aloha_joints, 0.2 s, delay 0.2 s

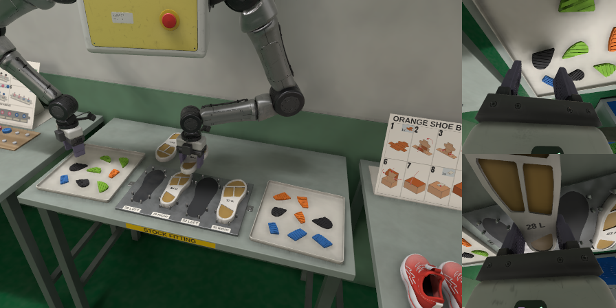R joints 11 32 -99 114 7 -81 114, 68 -89 84, 0 0 -100, -30 -96 0, 55. L joints 38 64 -124 113 10 -44 57, 121 359 80, 0 0 -100, -64 -77 0, 58. Torso joints 629. Base. Camera -895 -210 767, 83 -2 -55, 1 -100 5
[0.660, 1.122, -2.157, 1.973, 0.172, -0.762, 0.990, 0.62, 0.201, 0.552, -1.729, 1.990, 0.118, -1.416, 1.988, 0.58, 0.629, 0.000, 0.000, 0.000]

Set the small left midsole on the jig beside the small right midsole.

[0.661, 1.122, -2.157, 1.973, 0.172, -0.762, 0.990, 0.62, 0.099, 0.267, -1.772, 1.808, 0.042, -1.520, 2.040, 0.41, 0.629, 0.000, 0.000, 0.000]
